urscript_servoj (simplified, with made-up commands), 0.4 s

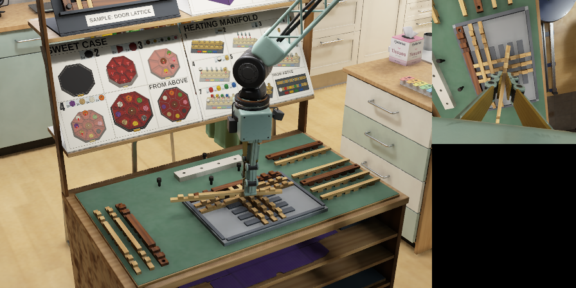R joints -42 38 102 1 40 -28, 599 522 89, 0 1 -100, -94 35 0, 11. Torso joints 87. Base. Camera -620 1306 950, 78 -43 -45, -49 -87 0
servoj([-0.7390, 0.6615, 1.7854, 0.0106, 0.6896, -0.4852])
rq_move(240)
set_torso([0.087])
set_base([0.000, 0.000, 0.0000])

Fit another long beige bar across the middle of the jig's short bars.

servoj([-0.6697, 0.6231, 1.8778, 0.0022, 0.6432, -0.8372])
rq_move(255)
set_base([0.000, 0.000, -0.0001])
